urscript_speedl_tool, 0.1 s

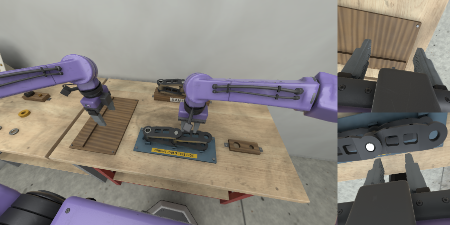R 82 442 291, -1 100 1, 99 1 -15, 38. L -255 416 337, 0 100 0, -16 0 -99, 74. Base. Head 11 50. Camera 603, 0 76 64, 100 0 0

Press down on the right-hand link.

speedl(in_tool([-0.016, 0.058, -0.047, 0.00, 0.00, 0.00]), a=5) # right
rq_move(152) # right
speedl(in_tool([0.000, 0.000, 0.000, 0.00, 0.00, 0.00]), a=5) # left
rq_move(55) # left
set_base([0.000, 0.000, 0.00])
set_head([0.00, 0.00])
